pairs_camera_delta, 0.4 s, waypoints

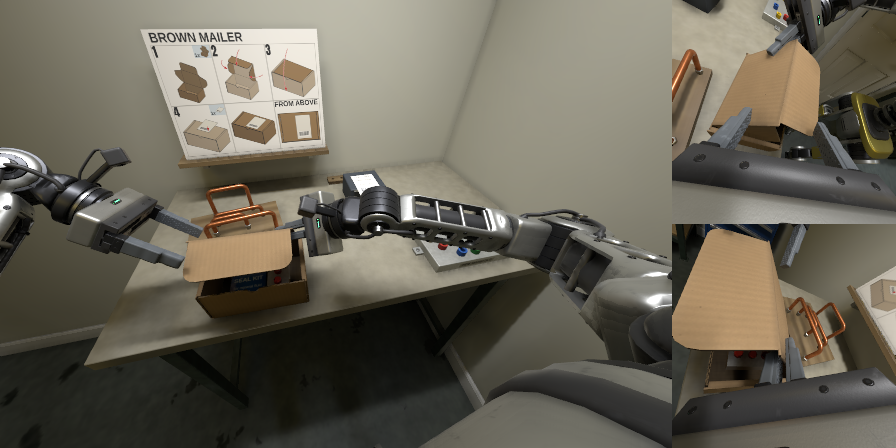R -107 19 460, -84 19 51, -17 -98 9, 6. L -260 34 386, 78 46 42, 22 44 -87, 87. Base. Head -22 42. Camera 471, 0 -74 -67

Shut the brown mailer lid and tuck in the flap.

R: position x=+0 y=+0 z=+1 rotation rx=-0.8 ry=+0.2 rz=+0.3 grip=-6 | L: position x=+32 y=-6 z=+5 rotation rx=-0.1 ry=+0.0 rz=-0.1 | base forward=+1 left=+0 turn_left=+0.0 | head pan=+0.1 tilt=+0.0
